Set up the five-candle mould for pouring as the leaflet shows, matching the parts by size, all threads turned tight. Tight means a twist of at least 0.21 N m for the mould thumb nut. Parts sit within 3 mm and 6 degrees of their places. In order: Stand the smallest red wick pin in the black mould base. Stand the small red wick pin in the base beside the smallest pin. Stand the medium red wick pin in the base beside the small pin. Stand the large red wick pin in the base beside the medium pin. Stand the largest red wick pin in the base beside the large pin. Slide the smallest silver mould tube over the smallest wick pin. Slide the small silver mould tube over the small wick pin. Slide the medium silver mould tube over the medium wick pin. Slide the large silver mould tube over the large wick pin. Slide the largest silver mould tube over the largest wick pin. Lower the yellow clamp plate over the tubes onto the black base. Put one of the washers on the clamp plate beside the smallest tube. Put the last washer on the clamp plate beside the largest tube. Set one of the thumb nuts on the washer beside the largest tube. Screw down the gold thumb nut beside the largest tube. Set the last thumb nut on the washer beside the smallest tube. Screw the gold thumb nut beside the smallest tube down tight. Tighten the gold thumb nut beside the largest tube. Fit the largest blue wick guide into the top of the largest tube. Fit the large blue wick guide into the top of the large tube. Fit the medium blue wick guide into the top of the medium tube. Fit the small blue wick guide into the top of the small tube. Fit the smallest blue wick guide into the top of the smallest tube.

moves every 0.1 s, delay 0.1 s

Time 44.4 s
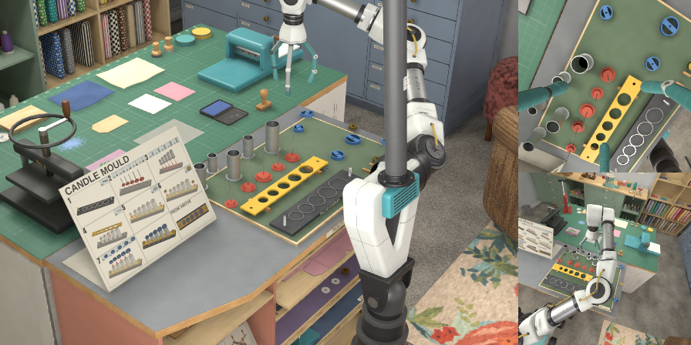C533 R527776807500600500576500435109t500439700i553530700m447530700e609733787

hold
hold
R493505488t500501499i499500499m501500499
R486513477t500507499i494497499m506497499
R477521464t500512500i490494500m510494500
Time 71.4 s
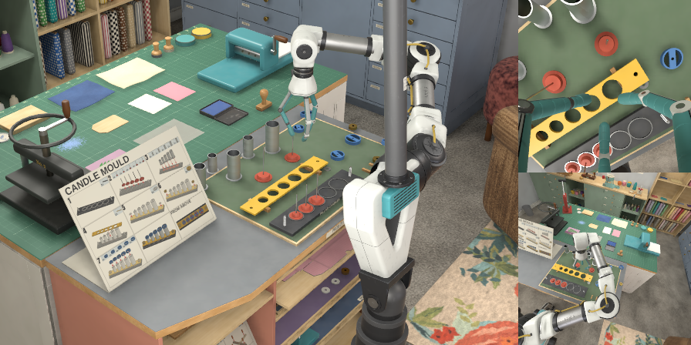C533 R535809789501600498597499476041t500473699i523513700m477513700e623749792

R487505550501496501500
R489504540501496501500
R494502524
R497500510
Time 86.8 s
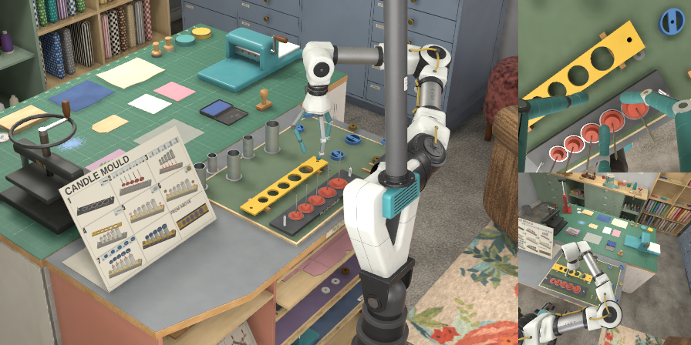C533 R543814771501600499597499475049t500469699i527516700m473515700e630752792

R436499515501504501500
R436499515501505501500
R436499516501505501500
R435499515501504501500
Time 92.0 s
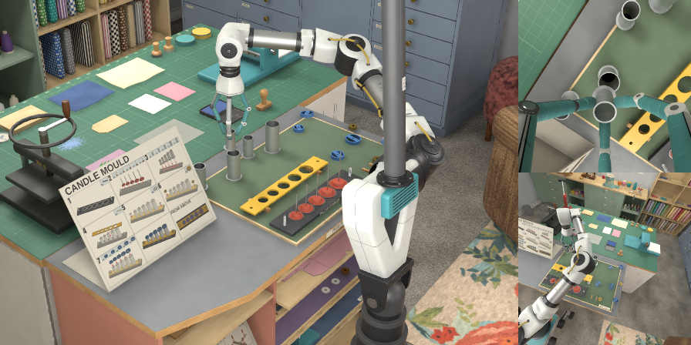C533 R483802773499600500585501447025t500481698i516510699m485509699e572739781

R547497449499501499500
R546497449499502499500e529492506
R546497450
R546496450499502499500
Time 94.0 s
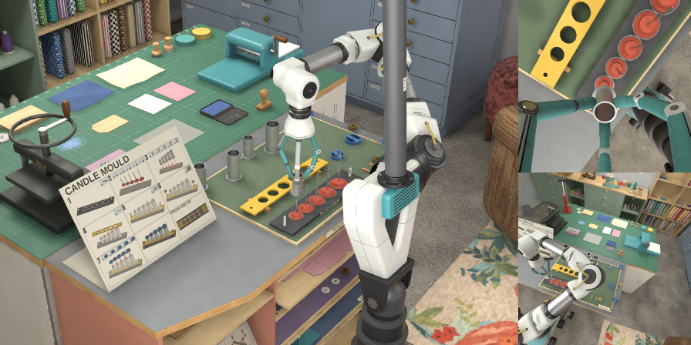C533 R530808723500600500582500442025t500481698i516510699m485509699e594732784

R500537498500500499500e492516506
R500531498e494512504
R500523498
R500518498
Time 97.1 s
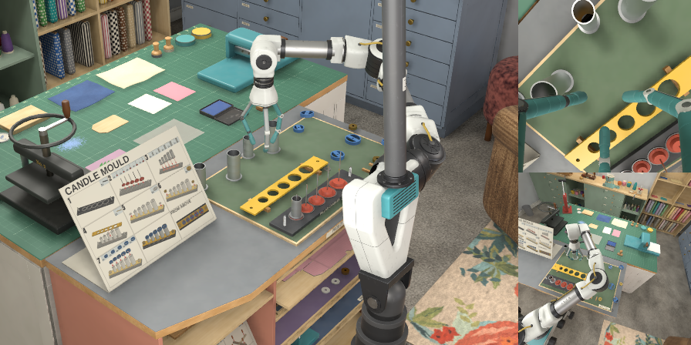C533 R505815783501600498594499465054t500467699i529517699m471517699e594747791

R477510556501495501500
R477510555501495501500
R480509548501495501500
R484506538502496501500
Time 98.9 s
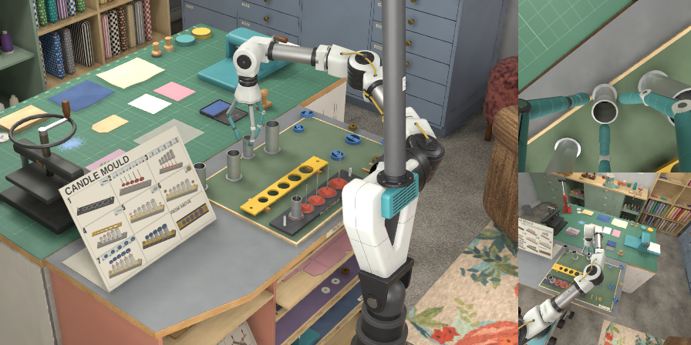C533 R494829812500600500596500473044t500471699i524513699m476514699e581757790

R500498498500500500500t500507499i491495498m509495498
Rt500500501i499500500m501500500
Rt500499501i500500501m499501501
Rt500502500i497499500m502499500
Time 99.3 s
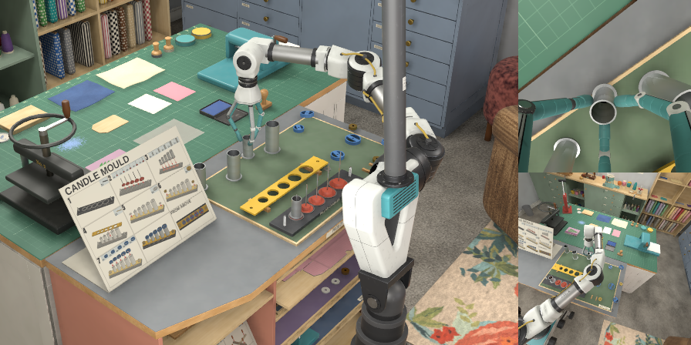C533 R494829812500600500597500474032t500476699i518510698m481511698e581757790

Rt500509498i489494497m510494498
Rt500514496i483490494m517490495
hold
R501496499
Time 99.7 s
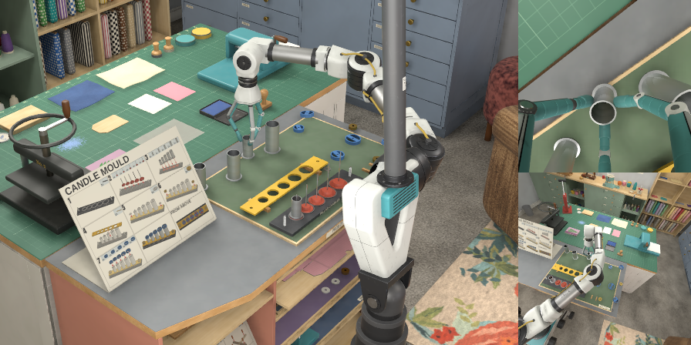C533 R494829812500600500597500474029t500478699i517510699m482511699e581757790

R502493497
R507487487500501500500
R514483473500502500500
R522479459500503500500e527486504
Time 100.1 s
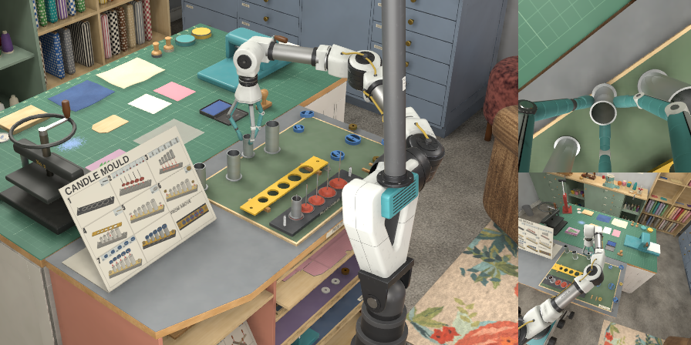C533 R495828811500600500596500474029t500478698i517509699m483511699e582756791

R528477450500504500500e532484504
R531476445500505500500
R531476443499506500500
R531476443499506499500
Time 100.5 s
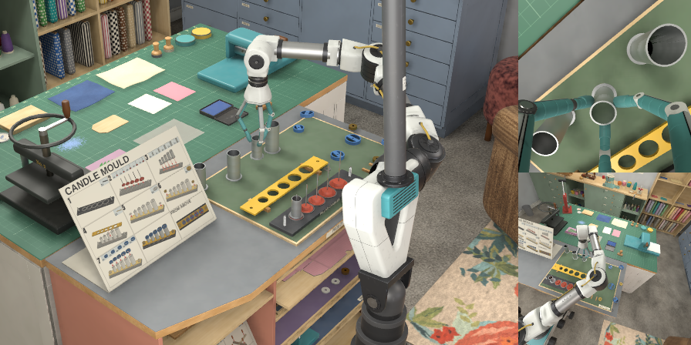C533 R503820795499600501595501469029t500478698i517509699m483511699e593750792

R531476444499506499500
R531477443499505499500i484492494m515490494e521487498
R532477443499505499500
R531477443499505499500
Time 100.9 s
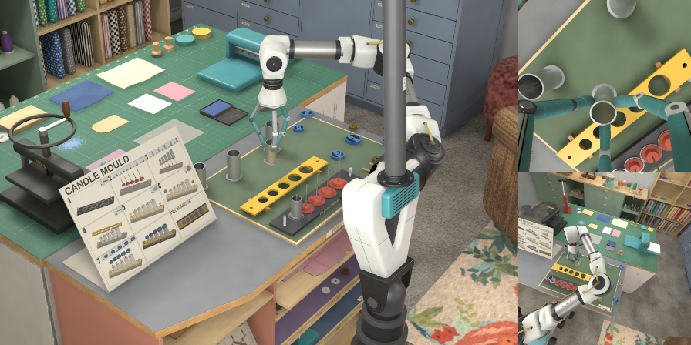C533 R514813776499600500593501463028t500478698i517510699m482511699e601746792

R531476444499506499500
R531476444499506499500
R532477443499506499500e511484494
R531478443500505499500
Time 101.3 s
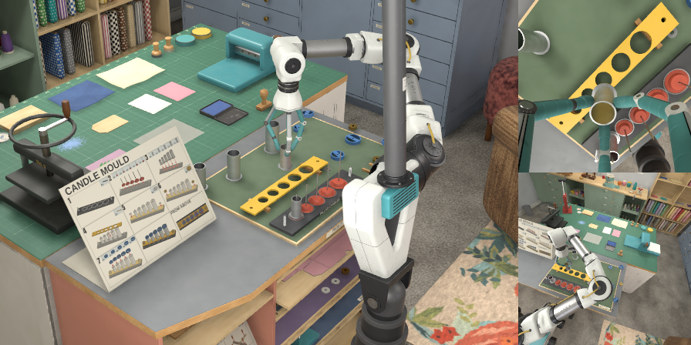C533 R524805757500600500590501457028t500478698i516510698m482510699e606741790

R530481444500505500500
R526491452499504500500i486492495
R521500462499503499500
R513504477499502499500
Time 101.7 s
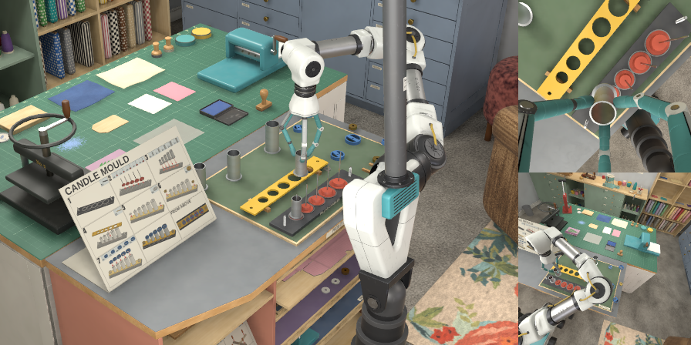C533 R535799738499600501587501451028t500478698i516510698m482510699e608734787

hold
hold
hold
hold
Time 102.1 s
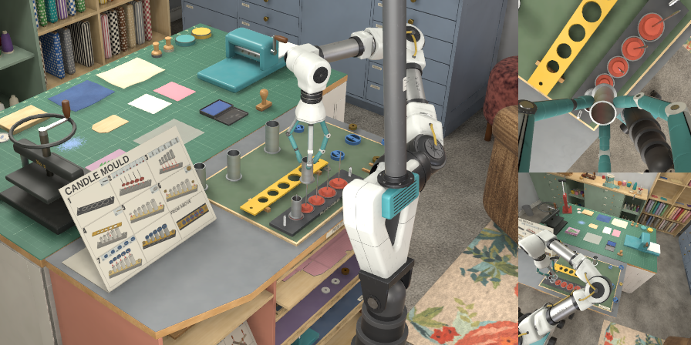C533 R538800732500600500586500450028t500478698i516510698m482510699e607734787

hold
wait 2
R499499498
hold
hold
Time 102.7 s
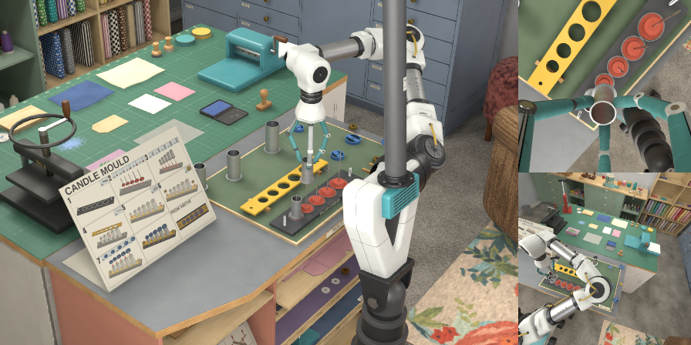C533 R538800732500600500586500450028t500478698i516510698m482510699e607734787

hold
hold
R501511498
R501525498500500501500e505511506
R502539499e505517509
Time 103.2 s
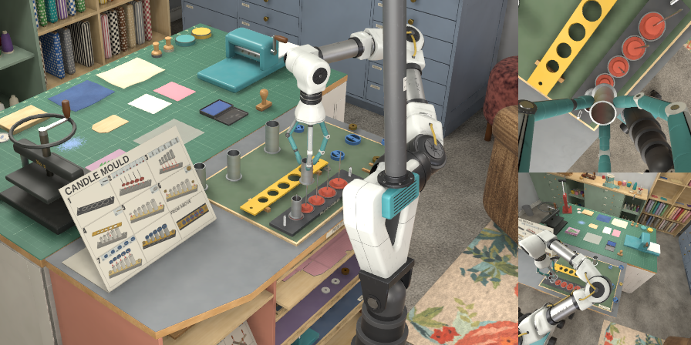C533 R538802732500600500586500450028t500478698i516510698m482510699e607734787

R502545499499500502500t500510497m516491494e505520509
R502542498
R502535498
R501526498500500501500
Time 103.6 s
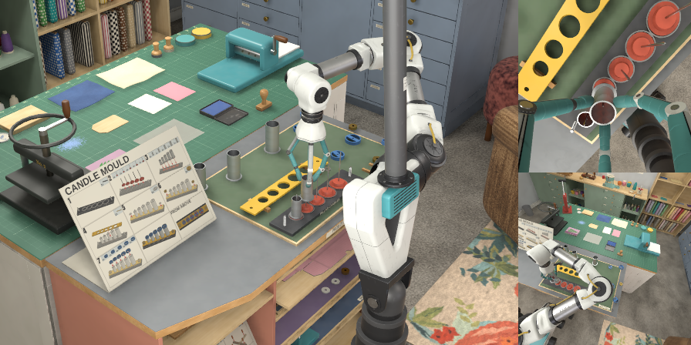C533 R538817732498600499586501450028t500478698i516509698m483510699e607739790

R500519498
R500513498
R500510499
hold
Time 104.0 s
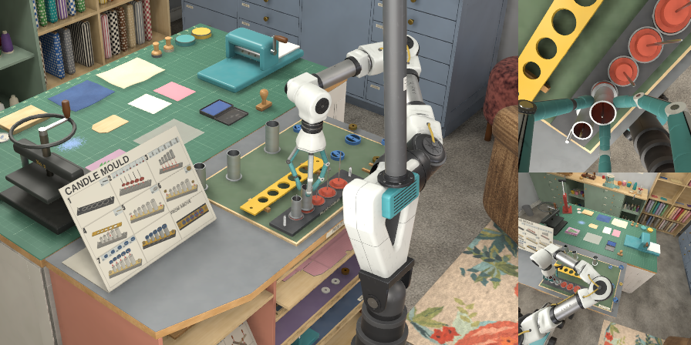C533 R538824732498600499586501450028t500478698i517509698m483510699e606743791

R500502499
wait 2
Rt500505499i493496498m508495497
Rt500500501i500500501m500500501
Rt500499500i501501500m499500500
R500497499t500499500i501501500m499501500
R499484499t500498499i501501499m499501499
R495468501t500497500i502501500m498501500
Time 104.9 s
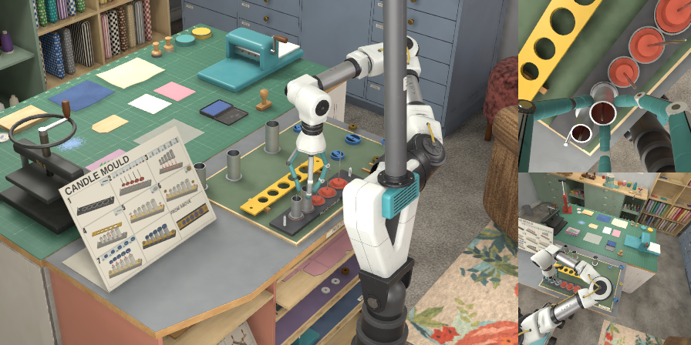C533 R538825732498600499586501450032t500476699i518511699m481512699e606744791

R483456505t500491500i509505500m492504500e500483493
R469456511t500491501i511506501m490505501
R454469517
R443485520501500499500
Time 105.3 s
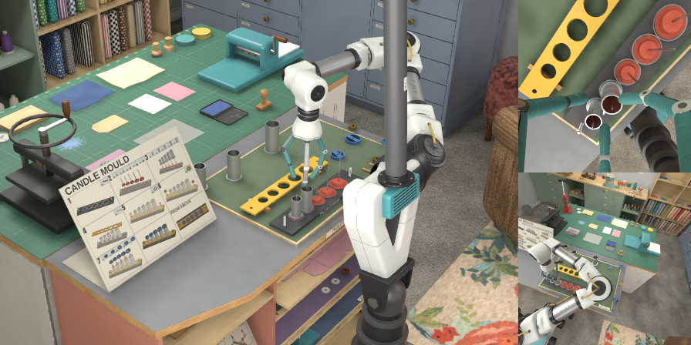C533 R534813734498600499586501450050t500467699i526515699m473516699e605739789

R438498522t500499500i502501500m498501500
R437505523e458503493
R437507523e460504492
R437508523e458506490
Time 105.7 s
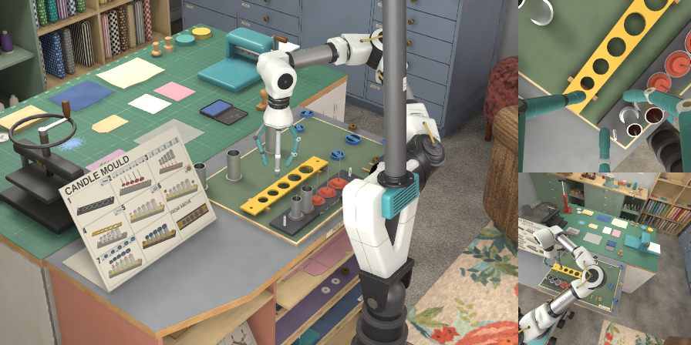C533 R513810742499600499586500450058t500465699i531517700m469518700e591738787

R437508523e456510489
R437508523501500500500e455511487
R437507523e454512484
R437507523e451513480
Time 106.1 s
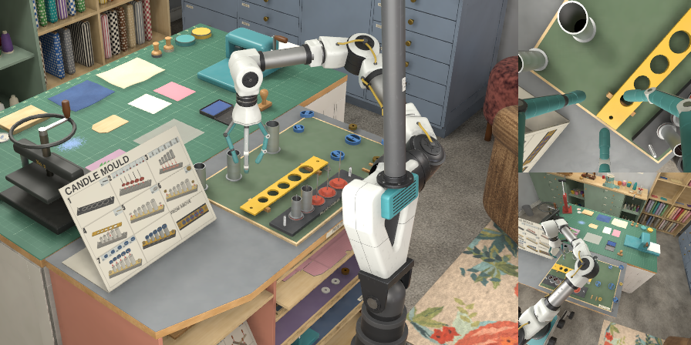C533 R491813751500600499586499450058t500465699i531518700m469518699e575740783

R437508523e452515478
R438508523
R446507520
R456505516
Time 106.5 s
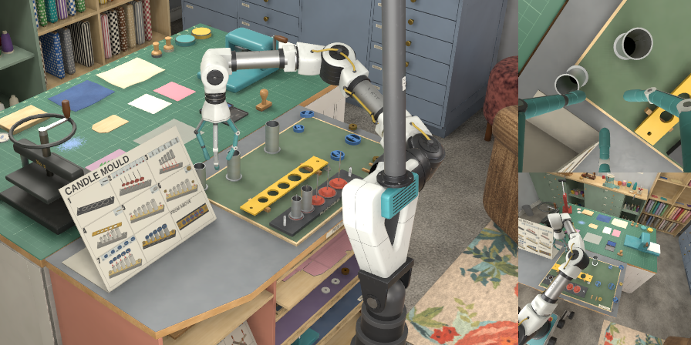C533 R469816760501600499586499450058t500465699i531518700m469518699e557745775

R473502509
R487500503
hold
hold
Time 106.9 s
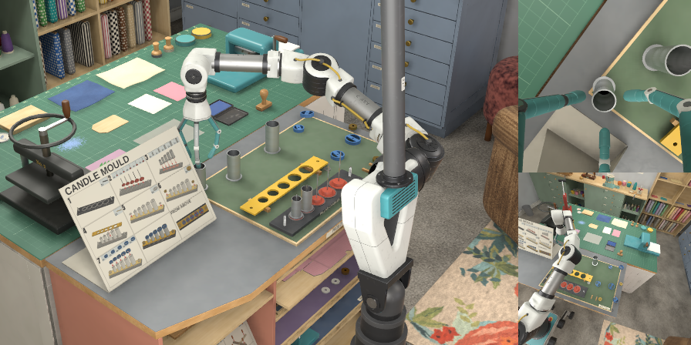C533 R457817764500600499586499450058t500465699i531518700m469518699e547749768

hold
R500510499t500505500i496498500m504498500
R501521499
R501526499t500505500i496498500m504497500
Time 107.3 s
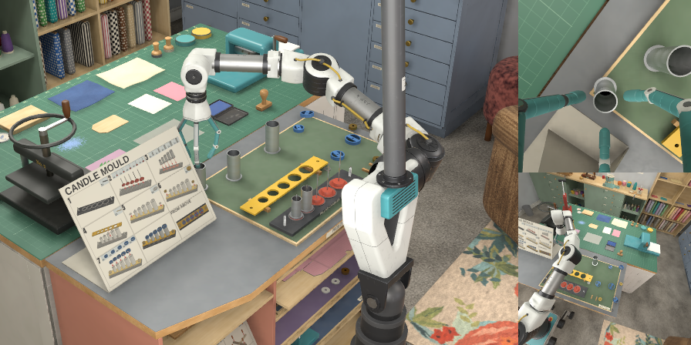C533 R457818764499600500586500450056t500466699i530517700m470517700e547749768

R501521499t500501500
R500512498t500506499i492495498m508495498
Rt500501500i498499500m502499500
Rt500506499i493496499m507496499
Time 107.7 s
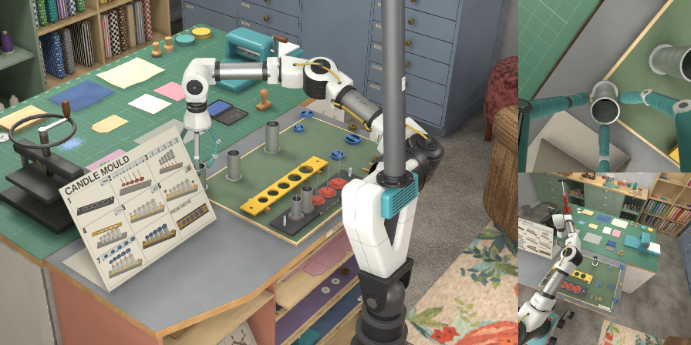C533 R457826765500600500586500450043t500472699i524514699m476514699e547753770

Rt500498501i502501501m498502501
hold
Rt500501501i501501501m499501501
Rt500505500m499500500
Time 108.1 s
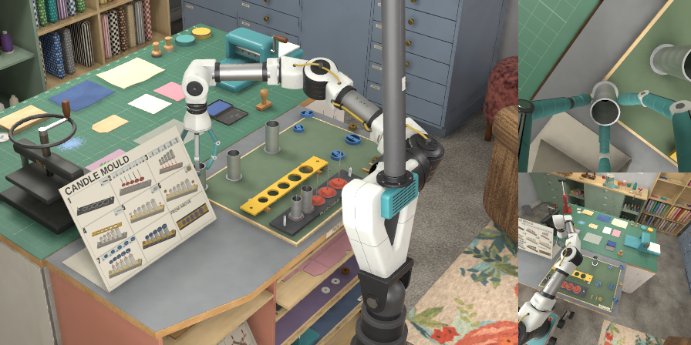C533 R457827765500600500586500450041t500472700i523513699m477513699e547753770

Rt500501500m501499500
Rt500506498i492495498m508495498
R501498499t500511497i485491496m515491496
R501496499t500512497i484491495m515492496
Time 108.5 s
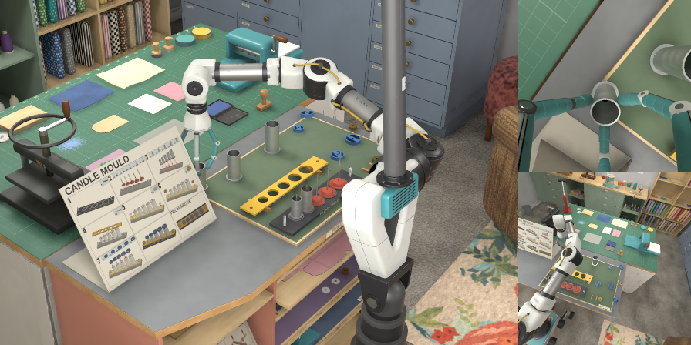C533 R457827765500600500586500450036t500476699i521513700m479512699e547753770

R503493498t500511497i485491495
R514487495
R528483492t500511497i485490495
R544478488m514492495
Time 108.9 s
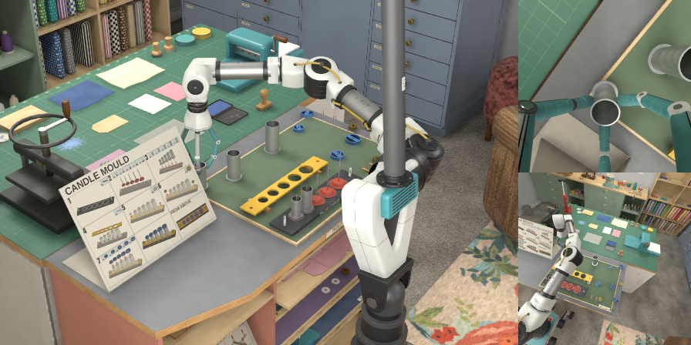C533 R458825764499600500586500449033t500478699i520512699m481511699e548752770

R555476486500500499500i484490494m515491495
R561475484t500512497i483489494e549478523
R563476483
R563476483t500512496m516491495
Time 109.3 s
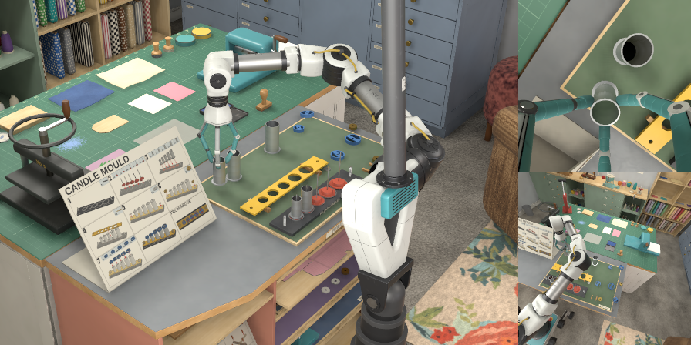C533 R475818760499600500586501450033t500478699i520512699m481511699e563745779

R563476482
R562475483
R562476483
R562476483
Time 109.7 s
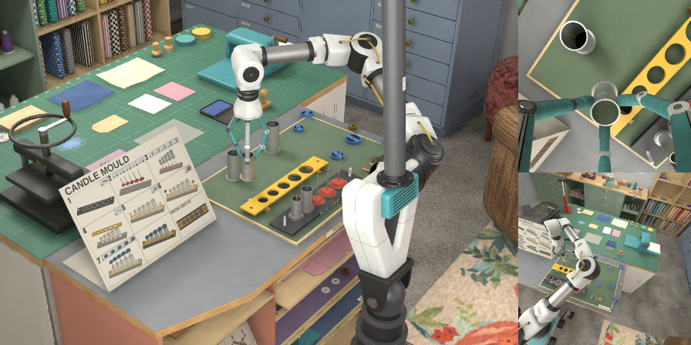C533 R497810755499600500586501450032t500478698i520512699m481511699e582739785

R562476483e551493508
R562476483
R563475483
R563476482
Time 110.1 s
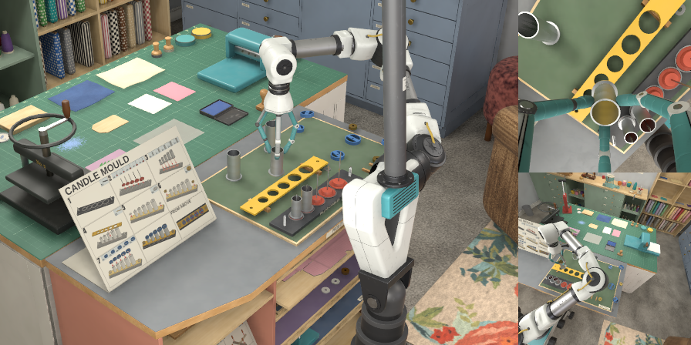C533 R519802749499600500586501449032t500478698i520512699m481511699e599736787

R561478483
R552486485e542504501
R541495488
R524501493
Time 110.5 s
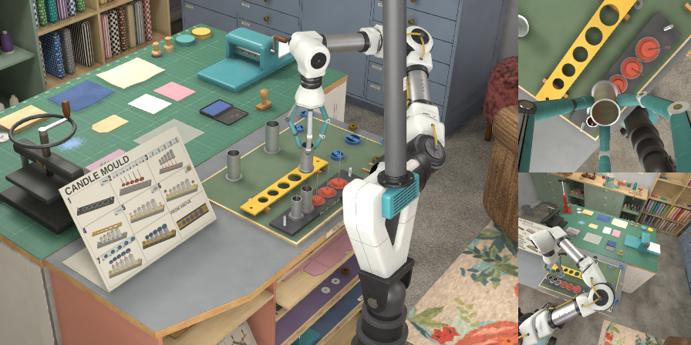C533 R540795744499600500586501450032t500478698i520512699m481511699e616736788

hold
hold
R500499498
hold
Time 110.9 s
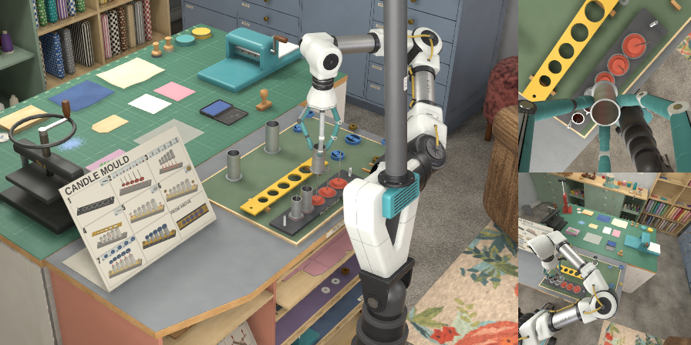C533 R546795742500600500586500450032t500478698i520512699m481511699e620737788

R500501498
R500512498
R500527498
R500542498499500499500
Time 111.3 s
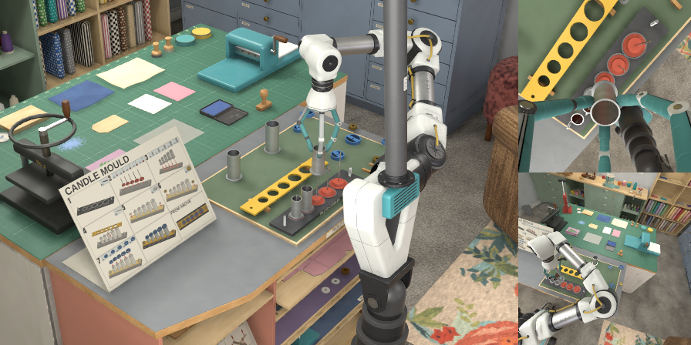C533 R546798742500600500586500450032t500478698i520512699m481511699e620737788

R499550499t500512497i483488494m516491494e502521508
R500547498
R500539498499500500500
R500528498
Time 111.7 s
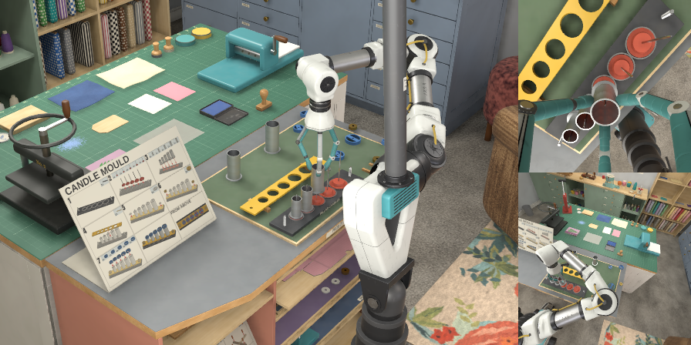C533 R546814742502600499586498450032t500478699i521511699m481511699e619743791

R500520498
R500514499
R501509498m514490495
hold
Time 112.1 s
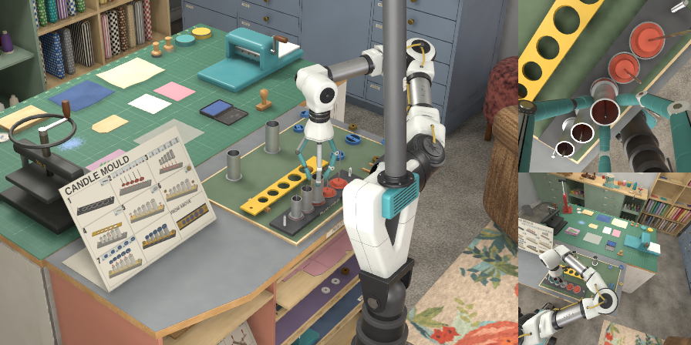C533 R546822742501600498586498450032t500478699i521511699m481511699e619747792

R500501498
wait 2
R500500499t500506499i491494498m508495498
Rt500499500i500500501m500500501
Ri501500500m499500500
R499497499t500499500i501501500m499500500
R497485500t500498500i501501499m499501499
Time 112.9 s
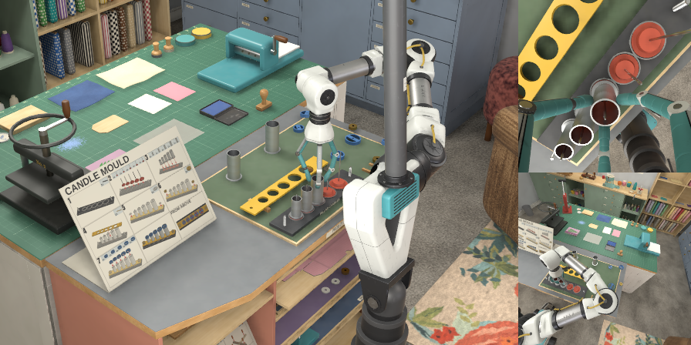C533 R546823742501600498586498450036t500476699i522512700m479511700e619748792

R493471502t500497500i502501500m498501500
R482462510501500500500t500491500i507504500m493505500e494485495
R469463517t500489500i509505500m490506500e486483495
R456475525501500500500e476488497
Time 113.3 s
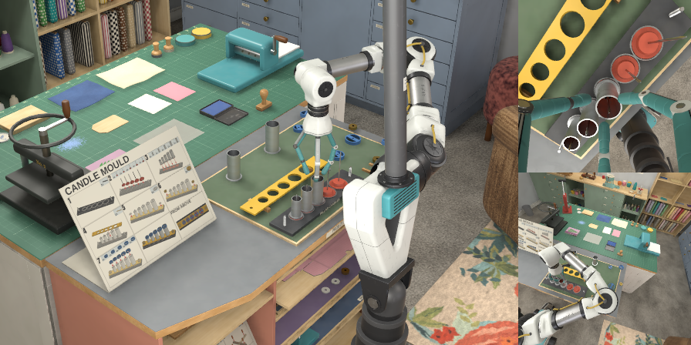C533 R544815744501600498586498450044t500471699i525514700m476513699e618745791

R448488529e468494498
R445499531t500499501i501501500e465501500
R445505531501500501500e464503499
R445507531m499501500e465503498
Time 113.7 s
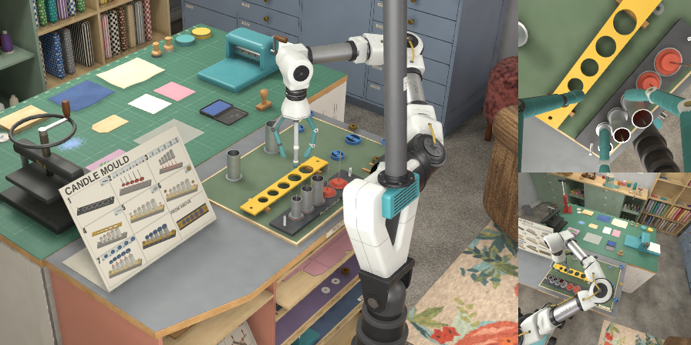C533 R527809754502600498586498450061t500463699i532518700m468518699e607741790

R445507531
R445506531
R444507531
R445507531
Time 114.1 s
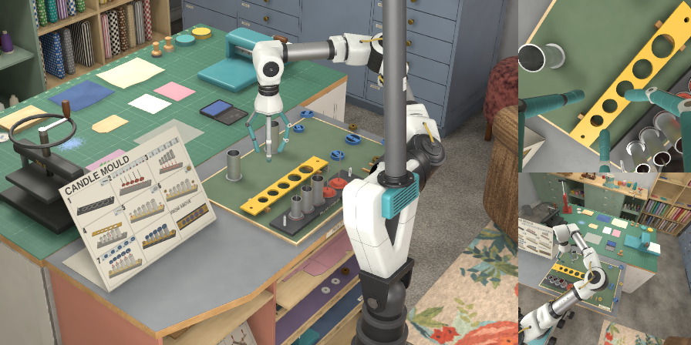C533 R508812765502600498586498450062t500463700i532518700m467519699e592742789

R446507530502500502500
R453505526
R462503521
R477502512
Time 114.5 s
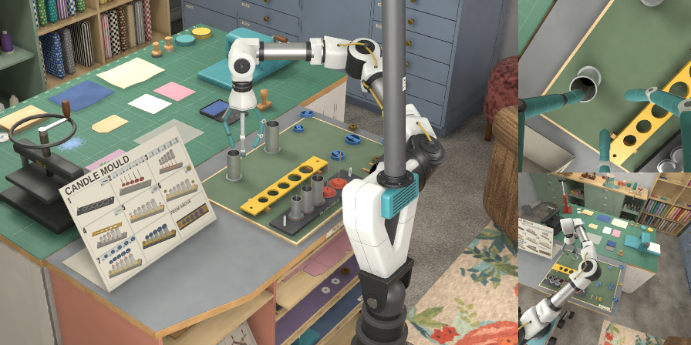C533 R489815776501600499586499450062t500463700i532518700m467519699e577745786

R489500505
hold
hold
hold
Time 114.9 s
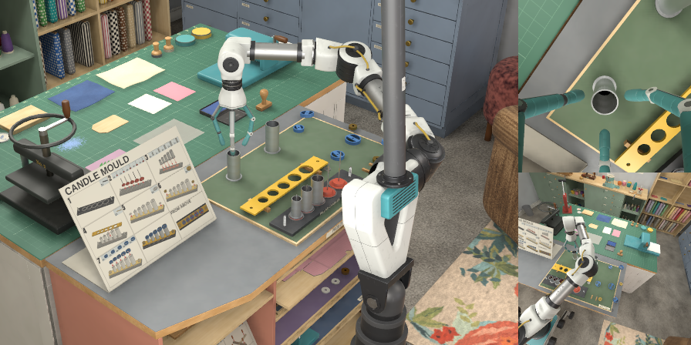C533 R483815780500600500586500450062t500463700i532518700m467519699e572746784

R500510498t500503500i497498500m502499501e501503502
R500520498t500506500i495497500m504498501
R500525498t500506500
R500521499t500501500i499500500m501499500
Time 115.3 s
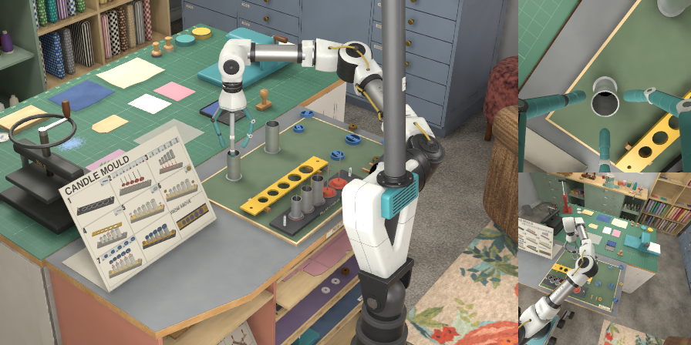C533 R483818780500600500586500450056t500466700i529517700m469518700e572747784

R500512498t500506498i493496498m507496498
R501504498t500501500i499499500m503498500
Rm501499500
hold
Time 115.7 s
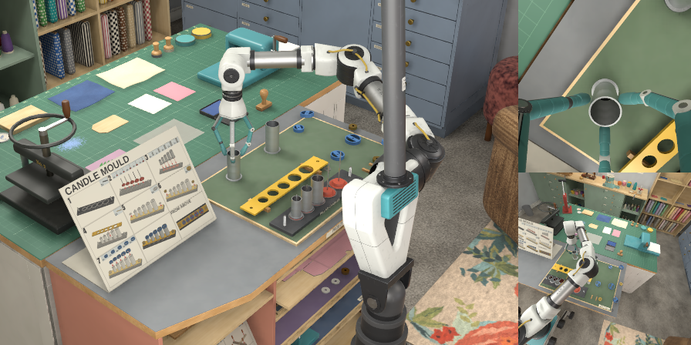C533 R483824780500600500586500450044t500472699i524514699m475515699e572749785

hold
Rt500506500i495498500m504498500
hold
Rt500505500i495497500m504498500
Rt500503499i497497499m503498499
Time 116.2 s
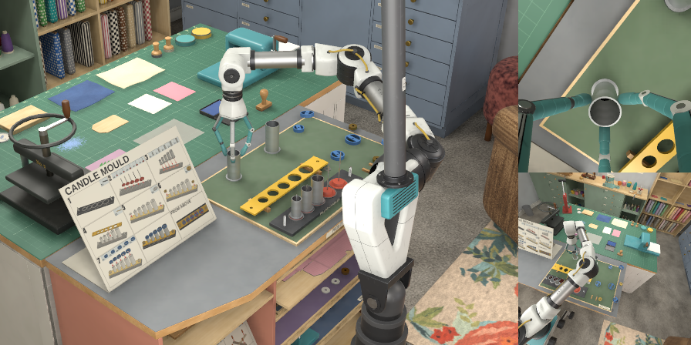C533 R483824780500600500586500450040t500474700i523514700m477513699e572749785

R500497499t500507497i492494497m508495497
R502493498t500508497i490494496m509495497
R513486494t500509497i488493496m511494497
R526479489t500509498
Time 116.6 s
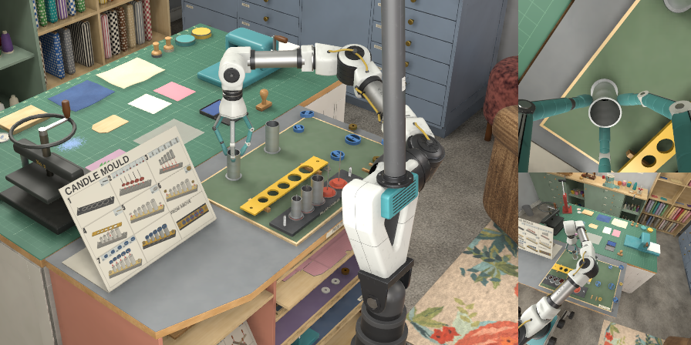C533 R483823780500600500586500450037t500476699i522513699m478513699e572749785

R541473484
R551469480t500509498m511493497
R556469478t500511497i486492496m513492496
R557468477t500512497i485491495m515491495e550487507
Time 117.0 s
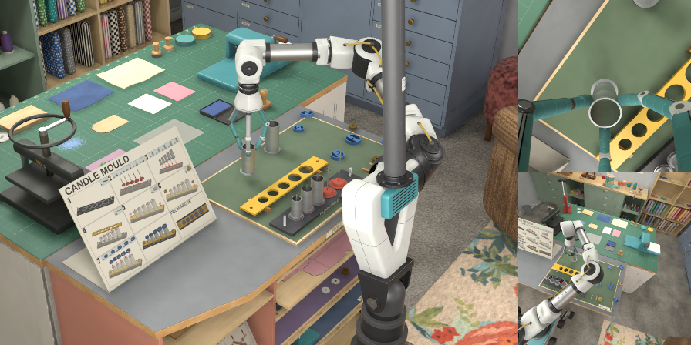C533 R497814775499600500586501450037t500476699i521513699m478513699e584745788

R557468477t500513497i484490495m516490495e548487504
R557468477
R558469477
R558469478
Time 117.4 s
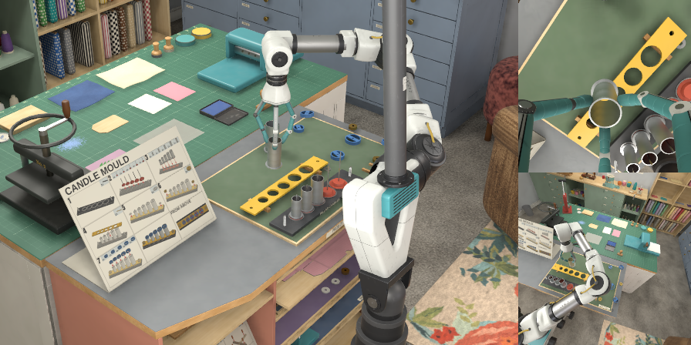C533 R517804767499600501586501450037t500476699i521513699m478513699e601740790

R557469478
R557468477
R558470477e545501496
R557474477e543503495
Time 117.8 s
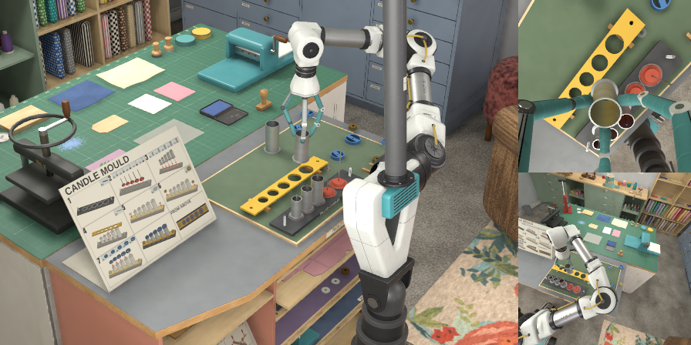C533 R537793760499600500586501450037t500476699i521513699m478513699e617739789

R549486480e538507496
R538498484e530511498
R522504491
hold
